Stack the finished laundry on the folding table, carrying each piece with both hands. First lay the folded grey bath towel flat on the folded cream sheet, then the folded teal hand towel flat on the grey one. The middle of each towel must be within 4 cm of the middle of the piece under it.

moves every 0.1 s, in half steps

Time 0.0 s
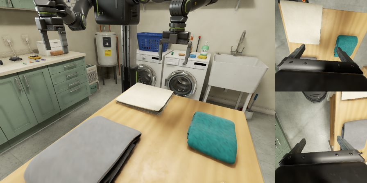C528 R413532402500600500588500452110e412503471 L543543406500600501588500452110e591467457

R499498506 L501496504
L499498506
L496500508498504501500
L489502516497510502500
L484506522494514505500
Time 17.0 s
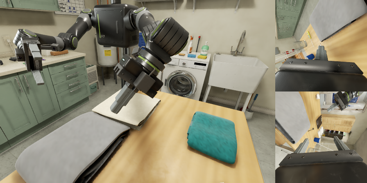C528 R423539353559535427533407482088e397529467 L486552319441577478574563523000e519513406

hold
hold
hold
R502500509 L498500511
R502506509e498496494 L498508511e492500496
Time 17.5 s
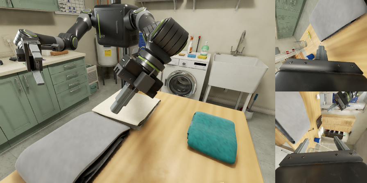C528 R423540353559535427533407482088e397530467 L486553320441577478574563523000e520514406

R500516507e498506494 L500518510e490510497
R499528506e497516492 L499528508e490522497
R499536506e498524494 L499536508e490528497
R500544507e499528496 L499544508e490530497
R499544508e499528496 L499542508e490530497
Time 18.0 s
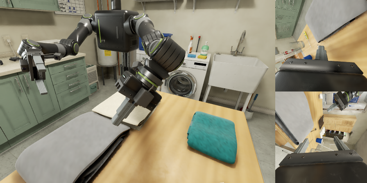C528 R423549353559535427533407482088e397538467 L486562319441577478574563523000e519522406

R499538508e498526494 L498536511e490530497
R500534507e498524494 L498534511e492528496
R500536507e498524494 L500536510e490528497
R500536507e498526494 L499534508e490528497
R500536507e498528494 L499536508e492530496
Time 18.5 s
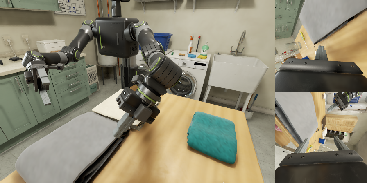C528 R423561353559535428533407482088e397549467 L486574319441577477574563523000e519533406

R500538507e498528494 L498538511e492532496
R500536507e498526494 L498536511e493530498
R500534507e498524494 L500532510e492528496
R500532507e498526494 L499532508e492528496
R500534507e498528494 L499534508e492530496
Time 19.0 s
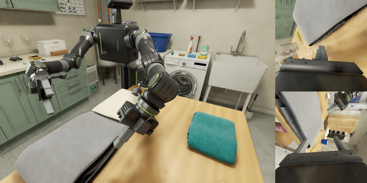C528 R423572353559535428533407482088e397559467 L486585320441577477574563523000e519544406

R500536507e498528494 L499536508e492532496
R500538507e498528494 L500536510e493532498
R500536507e499526496 L500536510e493530498
R500534507e499524496 L499534508e492528496
R500534507e498526494 L499534508e490528497
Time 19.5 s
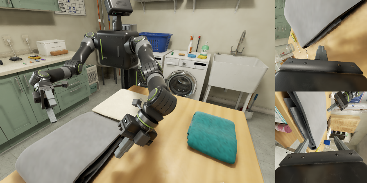C528 R423583353559535428533407482088e397570467 L486596320441577477574563523000e519554406

R499536508e498528494 L499534508e492530496
R499534506e498526494 L499534508e493530498
R499532506e498526494 L499530508e493532498
R500524507e498526494 L500524510e495530496
R500514507e498516494 L499514508e495518496
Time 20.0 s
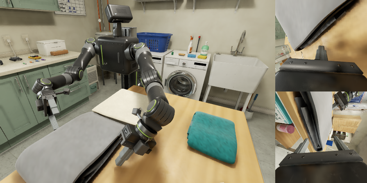C528 R423592353559535428533407482088e397581467 L486605320441577478574563523000e519565406

hold
hold
hold
hold
hold
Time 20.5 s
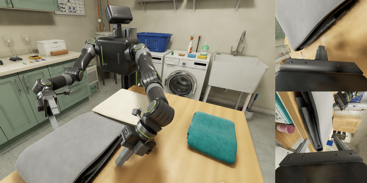C528 R423592353559535428533407482088e397582467 L486605320441577477574563523000e519566406

R506506508502498499500 L494500512
R512512509502496499500 L491502514500502500500
R516512505502496499500 L485504516500506500500
R521508501502496499500 L480502517501506502500
R522504499 L479500519501504502500
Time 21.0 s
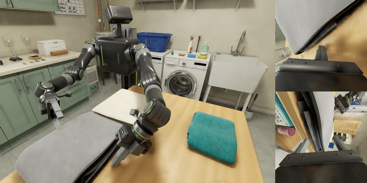C528 R426595353562536430533407482088e398580465 L483606321440577480574563521000e519568406

R520500497 L482500519502504503500
R519498498 L482498519501504504500
R517496500500500500496 L479498519501504504500
R518494501 L478498517502504503500
R515494504 L482496513
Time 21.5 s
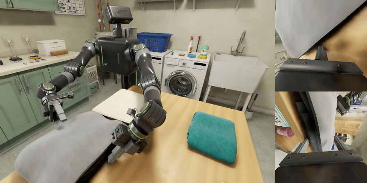C528 R430596350562537430534408481089e400572463 L479607324438576483574565520000e518571407

R510494507
R507492510498500497496 L494492509500502503500
R506486511 L496486508
R504478512499500498496 L496480508
R504470512 L496472508
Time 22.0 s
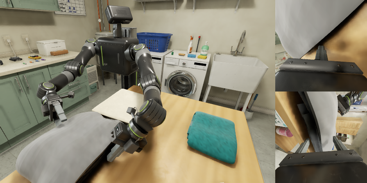C528 R431594350562537430533408481081e401571462 L478605324437576484573565519000e518571407

R504464512 L496464508500502500500
R504452512499500498496 L496454508499504498500
R504444512 L494446509
R506438511498498497496 L494438509498502501500
R507434510 L494436509
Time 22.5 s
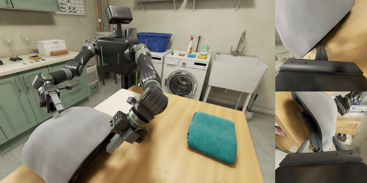C528 R431582350562536430533408481079e400570462 L479593324438577485575564518000e518565406

R507434510497500500496 L493436508498504501500
R507438510 L493438508
R507446510498500497506 L493446510
R507458510 L493460510
R506476508499498498500 L493476508
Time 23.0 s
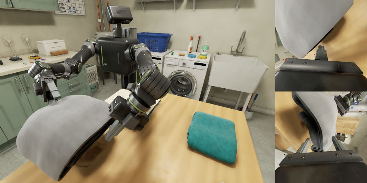C528 R431570350562536430533407481077e399566461 L479581324438577486575564517000e517556404

L493488508500500503500
hold
hold
R513492518499496498500 L497492520498504504500
R519490528500492497500 L503490530498508504500
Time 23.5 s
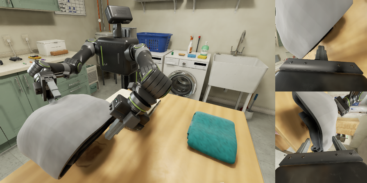C528 R431570351563537432533408481077e399566461 L479581326436576487574565515000e518557405

R529490541502486496500 L509490546499514506500
R536490551502480496500 L516490561499518508500
R539492558504474495506 L522492569500520510500
R540492563505472494500 L527492572503520510500
R538494564505472494500 L527492572502518509500
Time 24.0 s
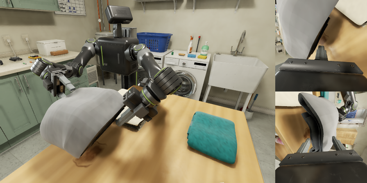C528 R440569364576537447533407483076e399572463 L486580341430571498571570504000e532568409

R537496562506472495500 L527494572503516508500
R534494562506472495506 L527494572503518508500
R533496563506472495500 L528494574500518507500
R533496563506472495500 L530494573499516506500
R533496563506472495500 L529494571501516504500
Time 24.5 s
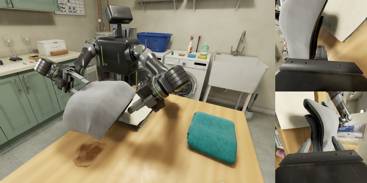C528 R448569380588537471534407484073e400576464 L495580359427568509568573494000e550574418

R533496563506472495500 L529496571502518506500
R531496564506472495500 L529496571501516504500
R531496564506472495500 L530498570500516503500
R530498563506472495500 L530498570500516503500
R530500563506472495500 L529498571502516503500
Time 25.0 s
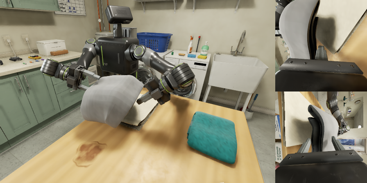C528 R456569395593536497535407486073e403579465 L504580377428566520564575485000e566572429

R530500563506472495500 L529498571501518502500
R530500563506474495500 L530500570500518503500
R530502563506474495490 L532502569500516503500
R529506558508474497514 L530506565500516500500
R525512549506478498500 L524512555500514500500
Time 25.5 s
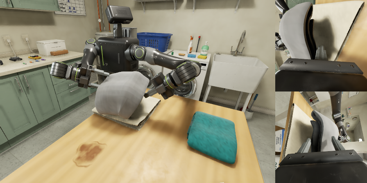C528 R464571410592533521536407488073e409582466 L512583394431566530561575476000e581561441

R515510529503488498500 L513508533
R504502512500496497496
R501498504499500498496 L498496504500502500500
R501496504499500498500
hold
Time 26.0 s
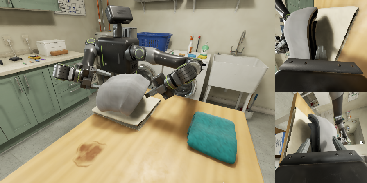C528 R465573412592532525535407488085e411583467 L513584396432566532561575474000e583558444

R502496506499500498496
R501496504499500498496
hold
R501496504
R499498506500500500496 L499498506500500500500
